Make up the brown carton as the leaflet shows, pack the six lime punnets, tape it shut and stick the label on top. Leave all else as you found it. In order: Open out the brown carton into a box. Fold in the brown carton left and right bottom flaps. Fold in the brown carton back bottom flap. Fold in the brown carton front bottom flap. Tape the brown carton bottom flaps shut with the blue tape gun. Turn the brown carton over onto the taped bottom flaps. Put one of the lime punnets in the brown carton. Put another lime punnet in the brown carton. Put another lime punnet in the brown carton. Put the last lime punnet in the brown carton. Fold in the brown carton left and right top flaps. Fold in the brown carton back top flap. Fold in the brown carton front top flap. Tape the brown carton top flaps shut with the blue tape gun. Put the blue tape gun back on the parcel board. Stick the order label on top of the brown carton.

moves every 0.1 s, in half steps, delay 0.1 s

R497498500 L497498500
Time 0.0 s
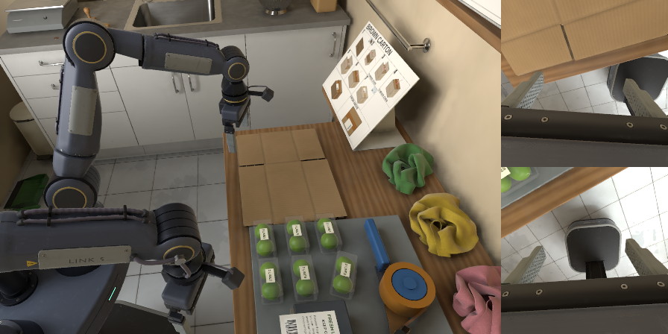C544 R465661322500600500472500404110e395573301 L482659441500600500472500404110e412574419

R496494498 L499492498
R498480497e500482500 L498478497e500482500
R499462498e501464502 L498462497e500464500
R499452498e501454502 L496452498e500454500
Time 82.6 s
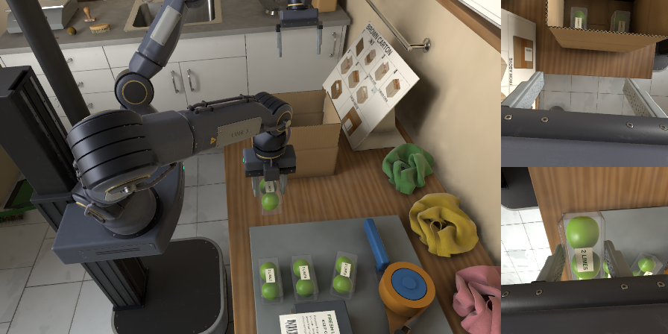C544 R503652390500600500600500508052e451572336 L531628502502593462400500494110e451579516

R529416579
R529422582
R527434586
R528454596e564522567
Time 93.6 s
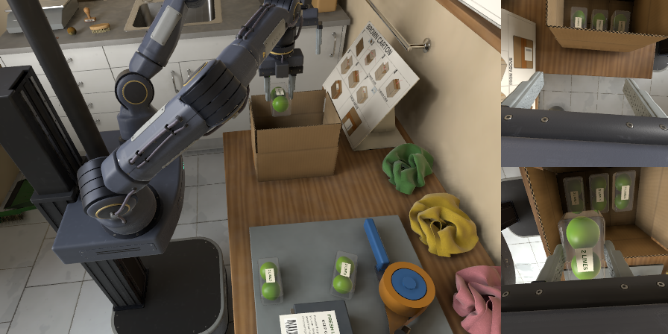C544 R511632456500600500600500507052e477583386 L530628503502593462400500494110e451579516

hold
hold
hold
hold
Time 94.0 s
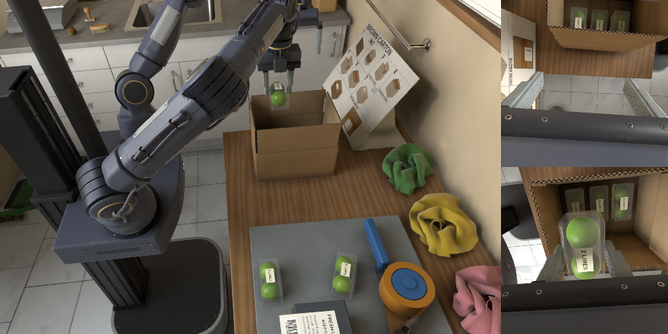C544 R511632457500600500600500507052e477583386 L530628503502593462400500494110e451579516

R489550506500498503500
R483600514498498507500
R479630519499498508500e536552510
R481626521501500507500e536556513
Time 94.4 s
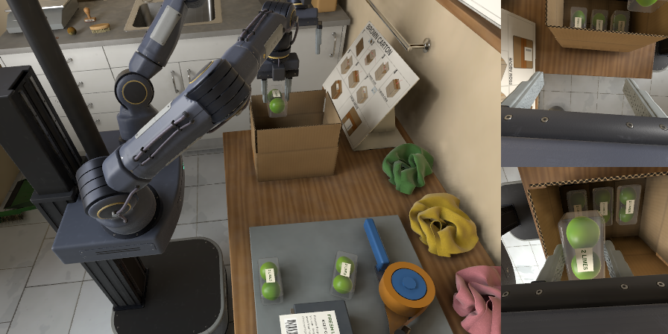C544 R509645459497600499600503508052e481588387 L530628503502593462400500494110e451579516

R481626515501500507500
R482620507
R487598500
R492566496502500499510
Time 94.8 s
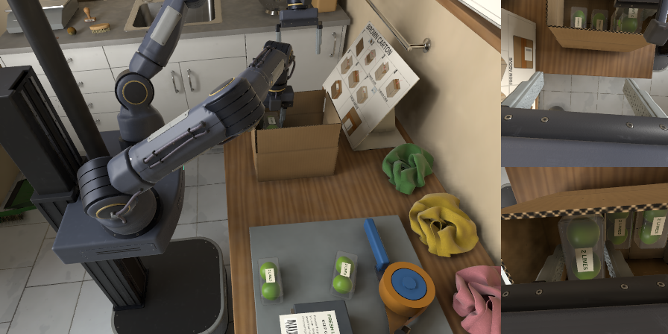C544 R506671462493600499599507508052e486598389 L530628503502593462400500494110e451579516

R495536497502500499508
R496512498
R499500498500500500500
hold
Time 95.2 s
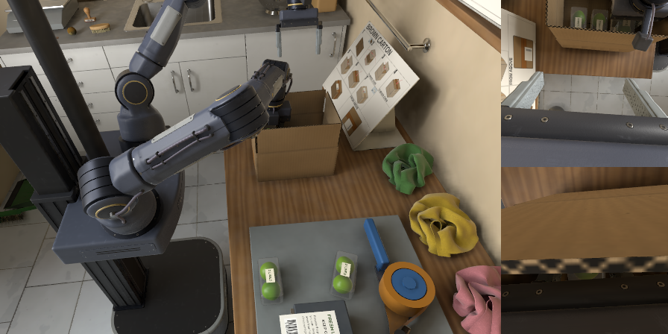C544 R505678462493600499599507508052e487599389 L530628503502593462400500494110e451579516

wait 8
R498498497
hold
hold
hold
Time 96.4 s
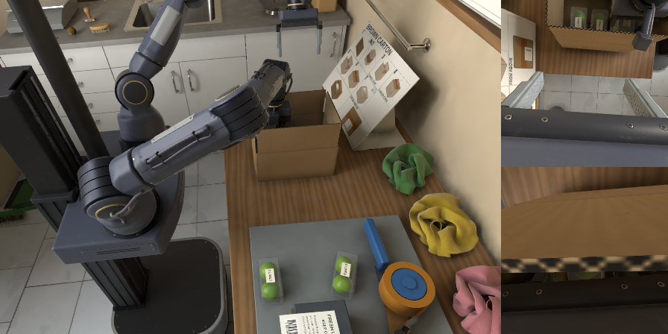C544 R505678462493600499599507508060e487599389 L530628503502593462400500494110e451579516

R503448498
R509396495e485468494
R513368490502500496500e479456486
R517376479501500494500
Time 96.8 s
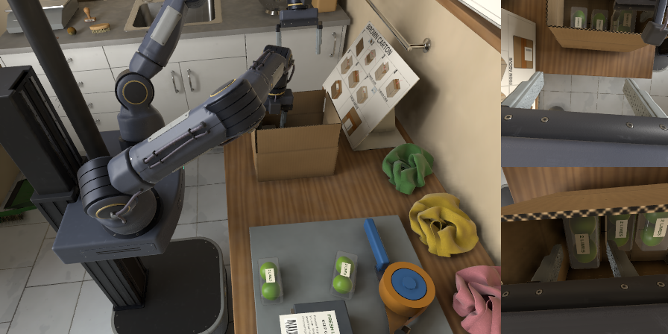C544 R507662461494600500599506508060e484593388 L530628503502593462400500494110e451579516

R522376473501500492500
R520386464500500490503
R519426434499506493500
R518474404500512497500e489478422
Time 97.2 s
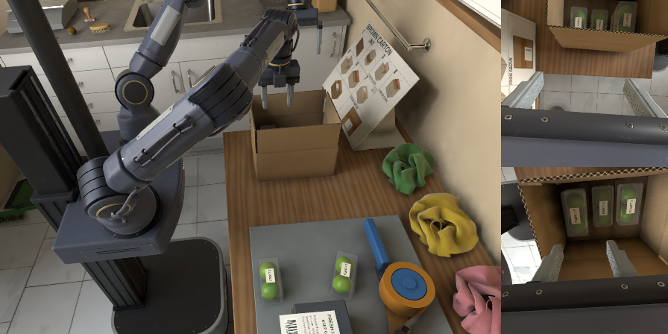C544 R511640453500600500600500507062e478583381 L530628503502593462400500494110e451579516

R520504387500516500500e492488409
R519506385500516500500
R517504389500514500500
R519506385500514500500
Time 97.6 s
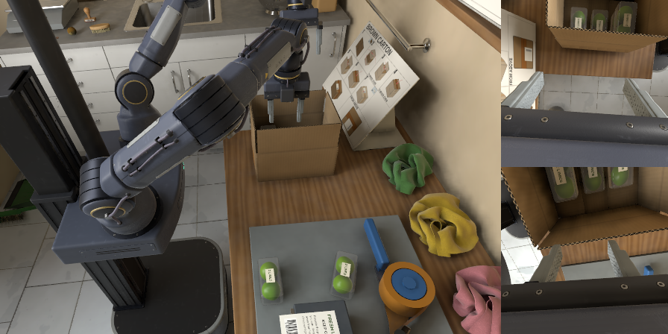C544 R516641430500600500600500496063e474580363 L530628503502593462400500494110e451579516

R526520385498514501500
R536536382498514501500e486510434
R542546382500512500500e491518438
R542546382500512500500e490520442
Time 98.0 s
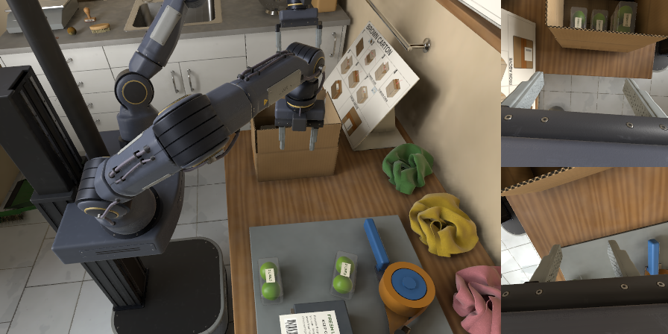C544 R523647406500600500599500486063e470581348 L530628503502593462400500494110e451579516

R540544386500512500500e491518451
R540544384500512500500e494522454
R540546384500510500500e496526457
R540546384499510498500e499530460
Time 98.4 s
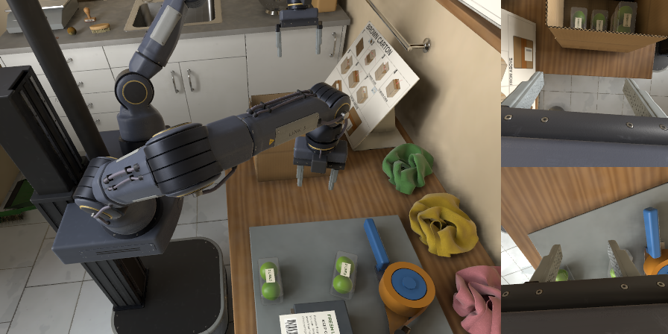C544 R532657382500600500598501479063e468585338 L530628503502593462400500494110e451579516

R542546385499512498500e504532463
R540544386499512498500e507536467
R540544386500512500500
R538542393500510500500
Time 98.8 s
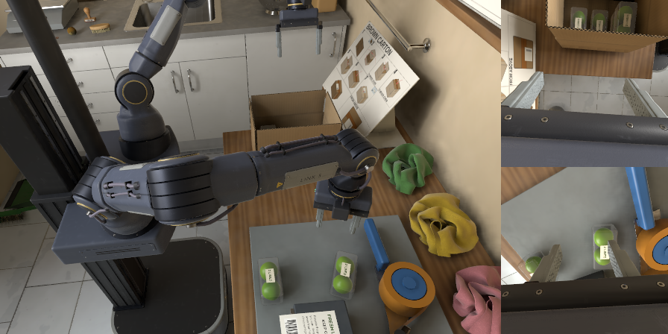C544 R541666359500600500596500471063e469592331 L530628502502593462400500494110e451579516

R524526430
R506510475499502498500
hold
R497496502
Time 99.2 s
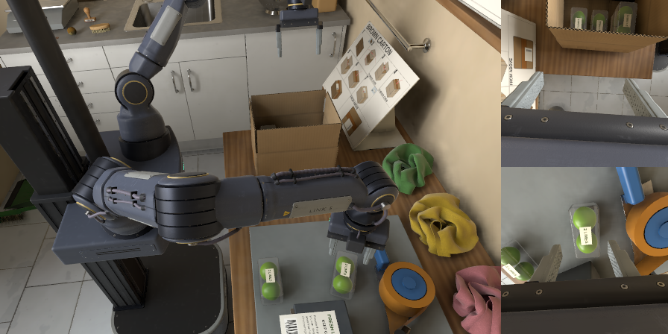C544 R544670350500600500595500468063e470595329 L530628502502593462400500494110e451579516

hold
hold
R498498501
R498498504
hold
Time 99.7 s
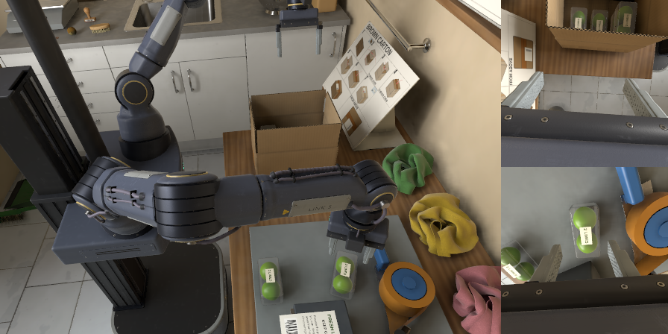C544 R544670350500600500595500468063e470595329 L530628502502593462400500494110e451579516

hold
hold
R500532497
R502564496500498500500
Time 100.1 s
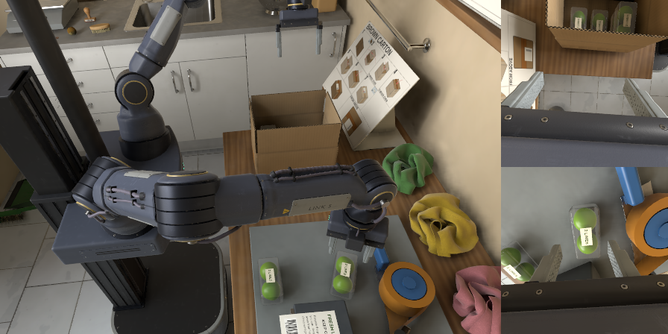C544 R544670350500600500595500468063e471596329 L530628502502593462400500494110e451579516

R499572496
R499560498
R497552500
R497548500e512532493
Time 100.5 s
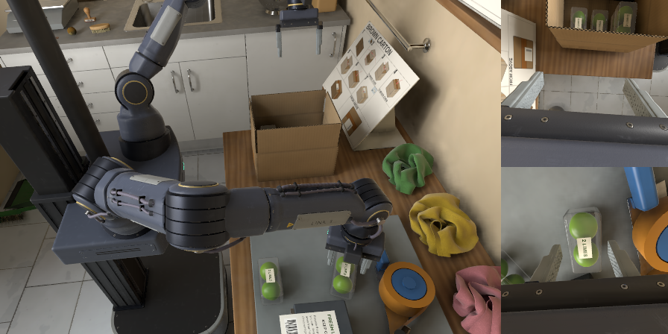C544 R545684350500600500595500469063e473602328 L530628502502593462400500494110e451579516

R498528501
R498510501
hold
R497498500500500500483
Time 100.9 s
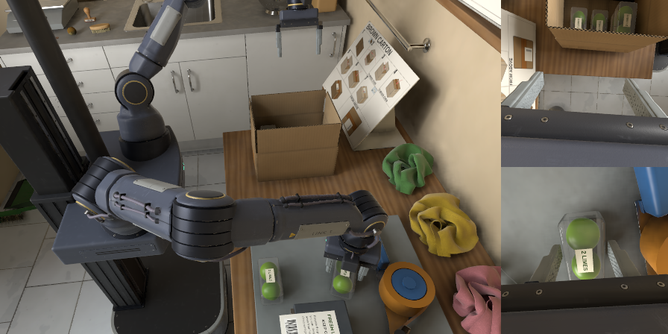C544 R545690350500600500595500469063e474604327 L530628502502593462400500494110e451579516

hold
hold
hold
hold
hold
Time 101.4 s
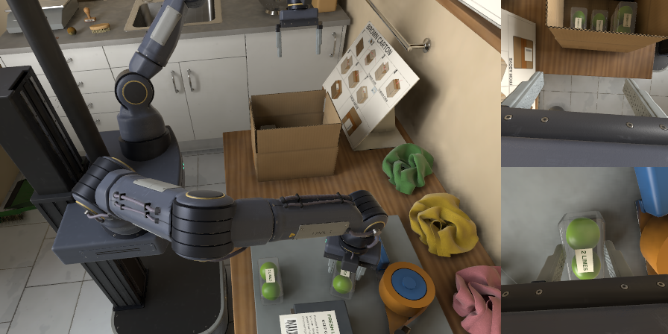C544 R545690350500600500595500469052e474604327 L530628502502593462400500494110e451579516

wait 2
R497456500
R499412498
R500386500
R497390510500498500500
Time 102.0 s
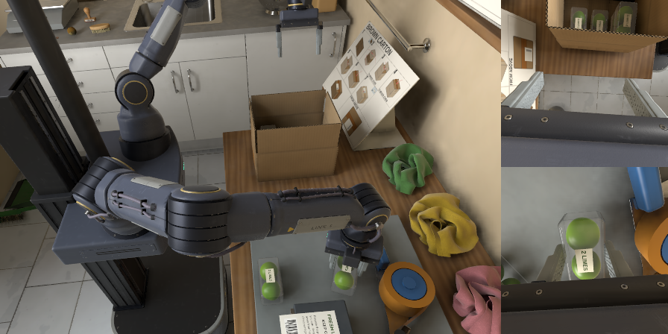C544 R545679349500600500595500469052e471598328 L530628502502593462400500494110e451579516

R493406546500494500500
R489424586500492500500e503472533
R485436606500490500500e513478538
R484434612500488500500
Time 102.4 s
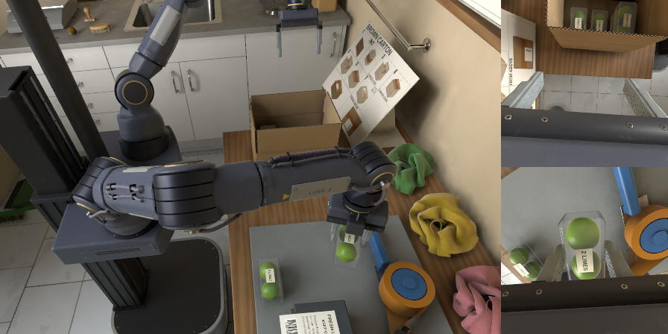C544 R543661361500600500596500473052e471590335 L530628502502593462400500494110e451579516

R485436609500488500500
R485436609500488500500
R486436608500490500500
R486434611500490500500
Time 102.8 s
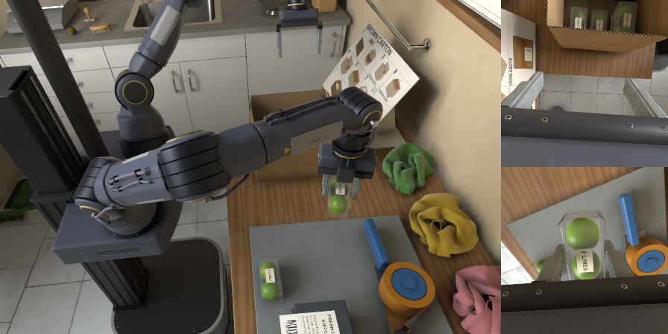C544 R541648384500600500598500481052e473585346 L530628502502593462400500494110e451579516

R485438609500488500500e524496565
R485442609500488500500e525502570
R484454612500488500500
R484466615500488500500
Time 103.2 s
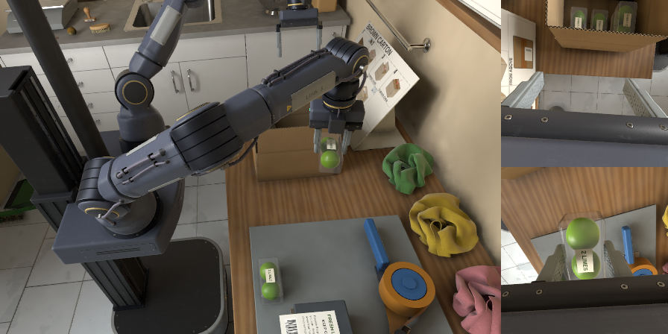C544 R538635407500600499599500489052e478585360 L530628503502593462400500494110e451579516

R483482621502486499500
R482492622502486499500
R481498627500486500500
R483498626500486500500
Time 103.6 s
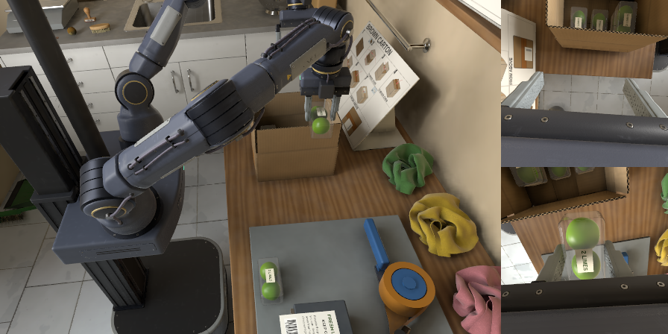C544 R535632432500600500600500499052e481587380 L530628503502593462400500494110e451579516

R482498625502486499500
R483498613502488499500
R488500571
R493500526
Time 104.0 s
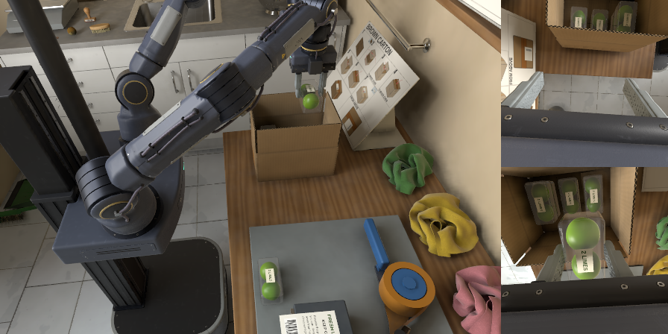C544 R532632457500600500600500508051e480593402 L530628503502593462400500494110e451579516

hold
hold
R498498497500498500500
hold
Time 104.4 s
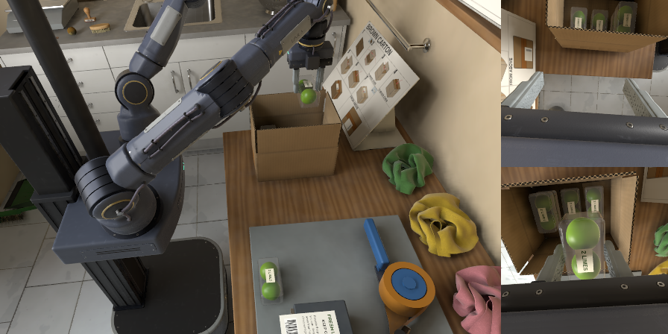C544 R531632458500600500600500508052e480593402 L530628503502593462400500494110e451579516

R502526503500500497500e512514496
R512574511501502494500e523528487
R519612521502500493500
R520626525501500492500
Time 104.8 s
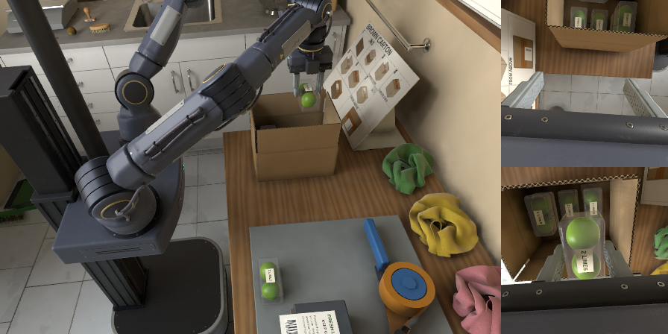C544 R533642460502600500600498508052e483597400 L530628503502593462400500494110e451579516

R519624521501500492500
R516622513
R515608506
R511586501
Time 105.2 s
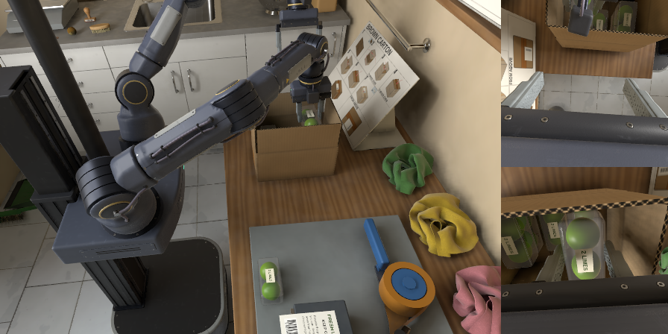C544 R537668465506600500599494508052e487607401 L530628503502593462400500494110e451579516

R506550498502500499510
R500522497502500499508e508518497
hold
hold
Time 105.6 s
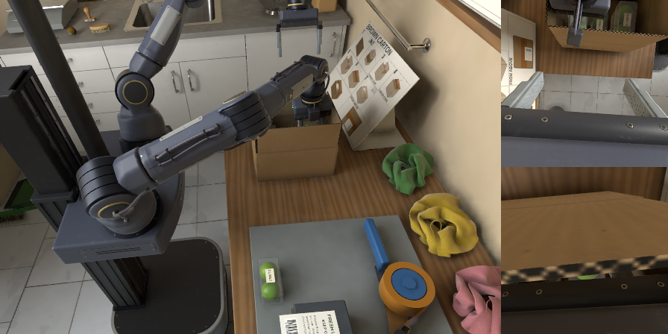C544 R539678465507600501599493508052e489611401 L530628503502593462400500494110e451579516

hold
hold
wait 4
R496500495
hold
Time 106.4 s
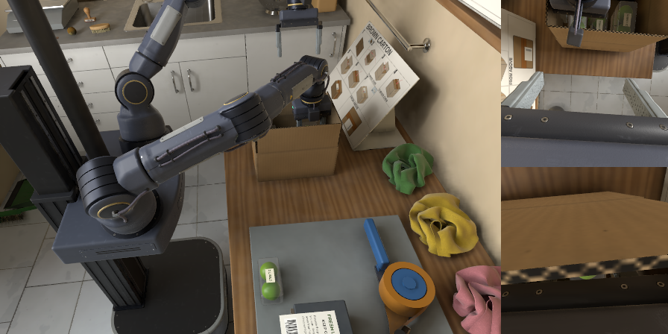C544 R539678465507600501599493508060e489611401 L530628503502593462400500494110e451579516

hold
hold
R490446497
R482396494
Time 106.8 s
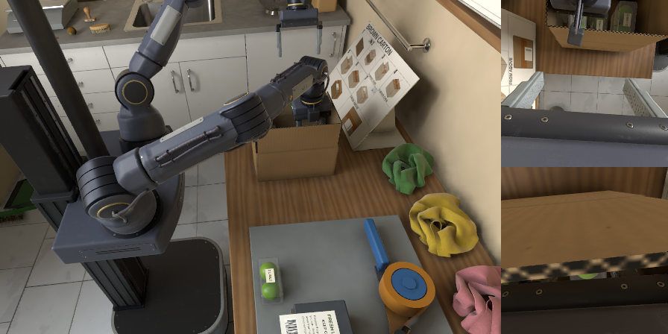C544 R538675464506600501599494508060e488609400 L531628503502593462400500494110e451579516

R476368486500500503500
R474372474498500507500
R472374468499500508500
R472384458500500510503e485462484
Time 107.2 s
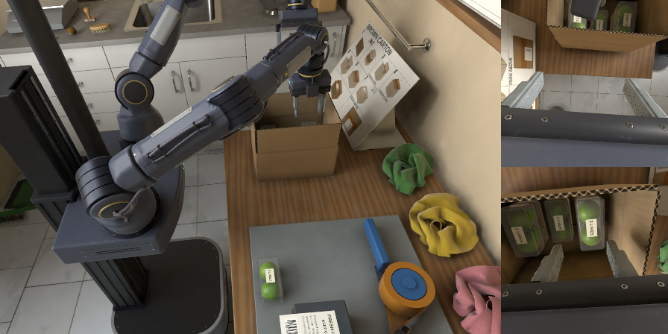C544 R534649461503600500600497508060e484597398 L530628503502593462400500494110e451579516

R481426431e498468446
R493478401
R498502382498502501500
R496506383
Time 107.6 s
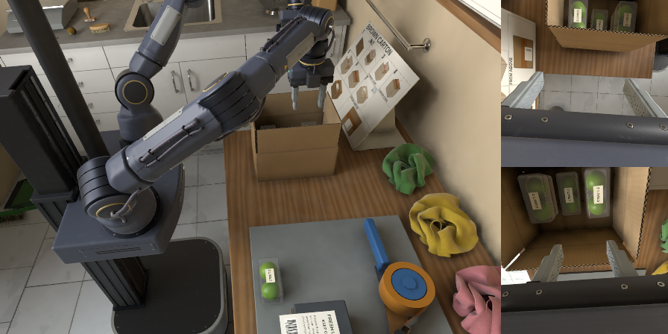C544 R532640443500600500600500508063e483589382 L531628503502593462400500494110e451579516

R497504384
R495506384
R481516390e474486403
R464530391
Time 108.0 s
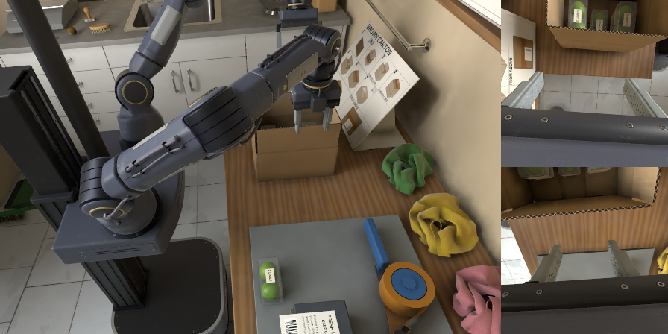C544 R530642420500600500600500507063e478585361 L530628503502593462400500494110e451579516

R455538392
R454540391
R455538395
R455538395
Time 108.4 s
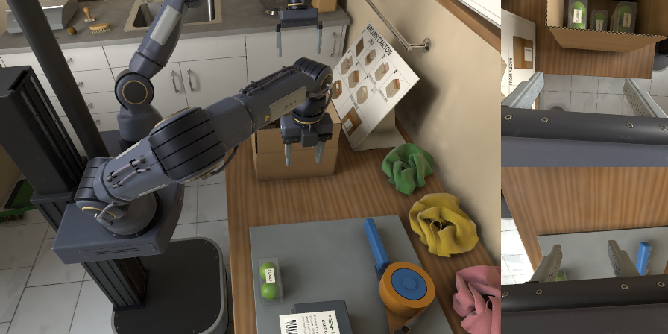C544 R521651398500600500600500507063e467580342 L530628503502593462400500494110e451579516

R456536397500502500500e439488436
R455538392
R457538394
R454538394
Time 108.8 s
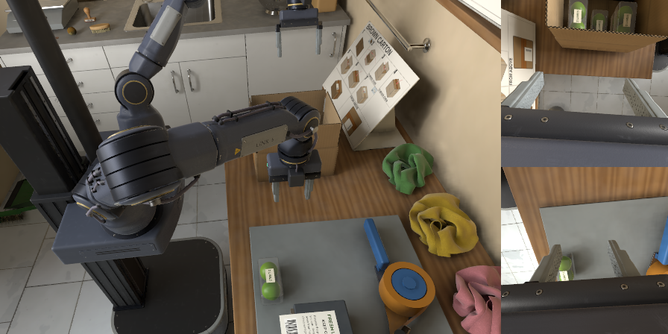C544 R513659376500600500600499506063e453577330 L530628502502593462400500494110e451579516

R455538395
R454538394
R456538397e446496474
R460534404
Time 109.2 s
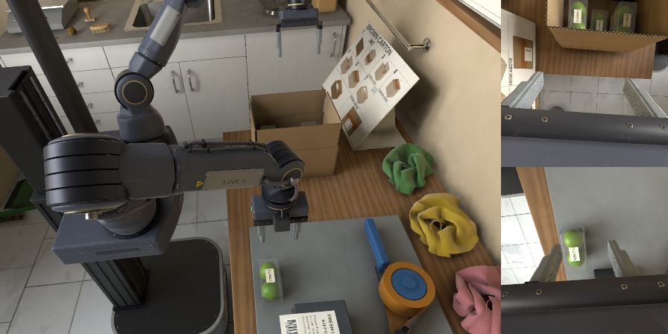C544 R504667354500600500600500507063e439574325 L530628502502593462400500494110e451579516

R473522437
hold
hold
R498498501
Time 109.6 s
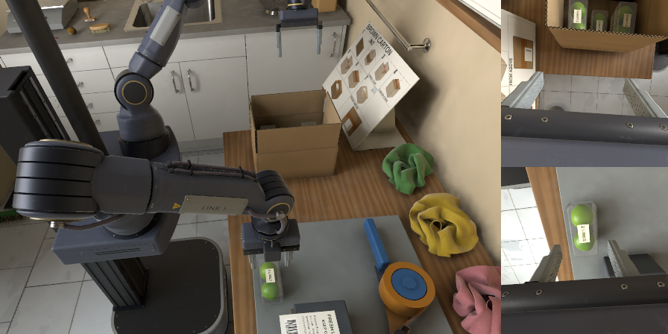C544 R501670346500600500600500507063e435574323 L530628502502593462400500494110e451579516

R497504500
R497534502
R497562505
R497570505
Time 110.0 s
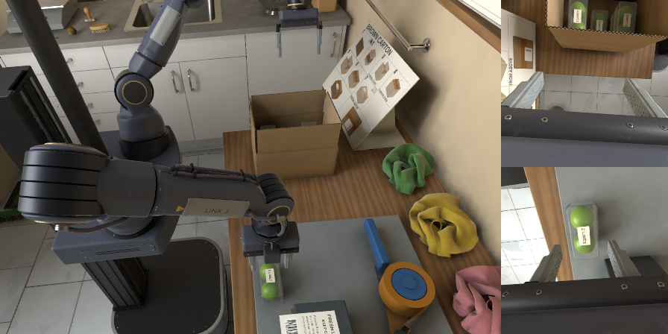C544 R500677347500600500600500506063e439577321 L530628502502593462400500494110e451579516

R498558501
R497552500
R497548500
R497530500
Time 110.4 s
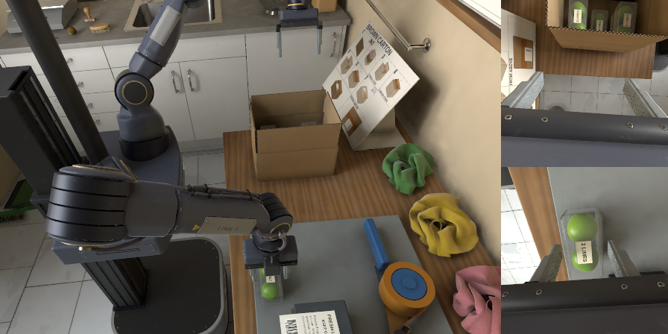C544 R500688347500600500600500507063e444582318 L530628502502593462400500494110e451579516

R498510501500500500500
hold
R497498500500500500483
hold
hold
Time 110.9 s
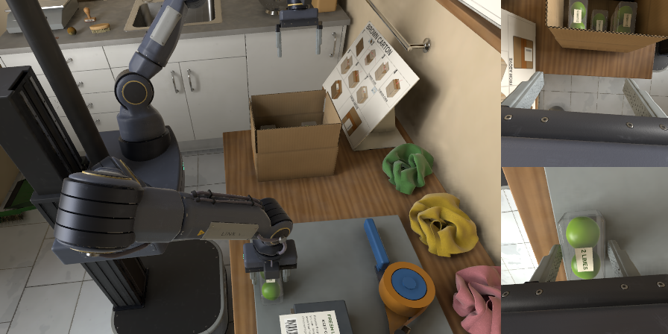C544 R500690347500600500600500507063e445583318 L530628502502593462400500494110e451579516

hold
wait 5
R500500500
R500500503
hold
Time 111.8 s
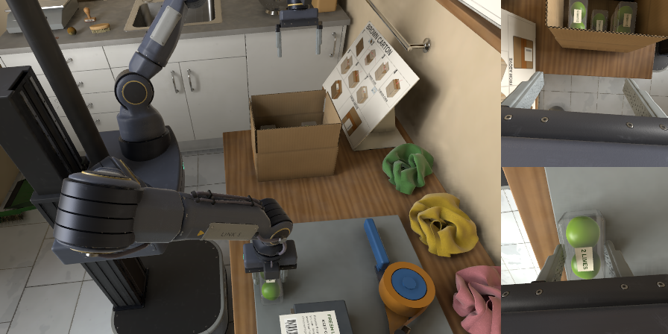C544 R500690347500600500600500507052e445583318 L530628502502593462400500494110e451579516

hold
hold
R497456500e480482503
R497412500e458460515
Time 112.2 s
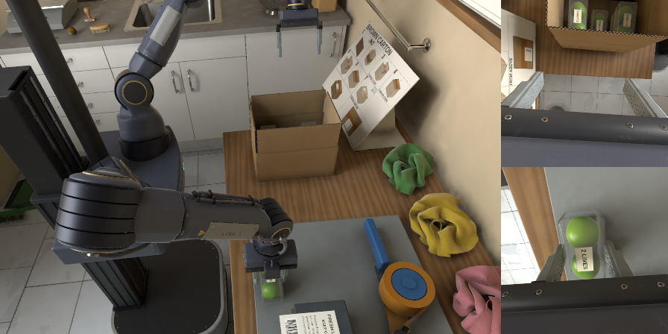C544 R500687347500600500600500507052e444582318 L531628502502593462400500494110e451579516

R498388501
R499392508
R508406545
R514424586
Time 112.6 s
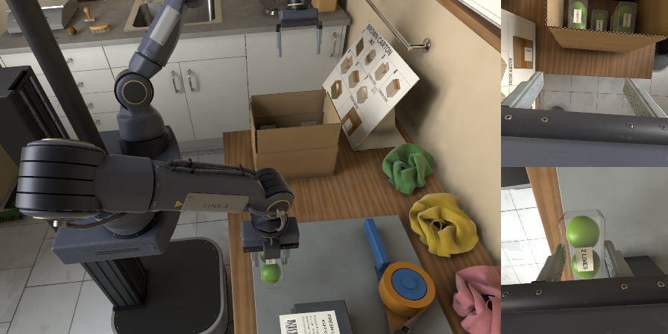C544 R501666350500600500600500506052e435572325 L530628502502593462400500494110e451579516

R519436610
R517436614
R517434614e550506524
R517434614e557510526
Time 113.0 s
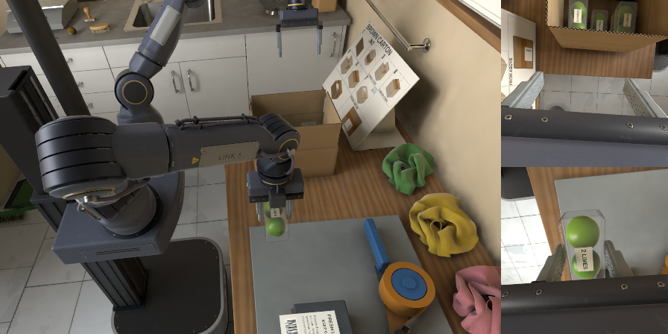C544 R505652373500600500600500507052e443571331 L530628502502593462400500494110e451579516

R517436612e562512533
R518436609500498500500
R518436613
R520440615
